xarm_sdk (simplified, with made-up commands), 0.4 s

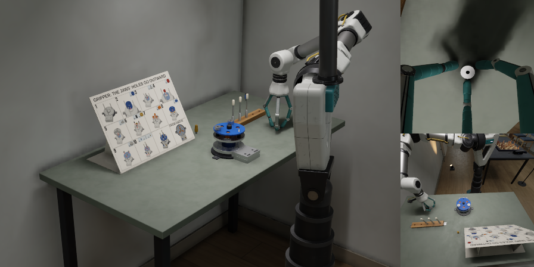R 269 -675 17, 0 0 -100, -94 35 0, 35, tips 0 -24 199, 20 11 199, -21 12 200. Base. Camera -204 1749 1043, 29 -87 -40, -95 -32 1
arm.set_servo_cartesian([269.0, -675.3, 16.7, 179.8, 0.1, -110.5])
arm.set_gripper_position(168)
arm.move_thumb(0.0, -23.8, 199.4)
arm.move_index(20.1, 11.5, 199.5)
arm.move_middle(-20.9, 11.9, 199.8)
base.move(0.0, 0.0, 0.0)

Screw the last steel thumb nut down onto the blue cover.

arm.set_servo_cartesian([268.5, -675.5, 15.1, 179.9, 0.1, -110.6])
arm.set_gripper_position(152)
arm.move_thumb(0.0, -21.8, 199.4)
arm.move_index(18.1, 10.5, 199.5)
arm.move_middle(-17.9, 9.9, 199.8)
base.move(0.1, 0.0, 0.0)
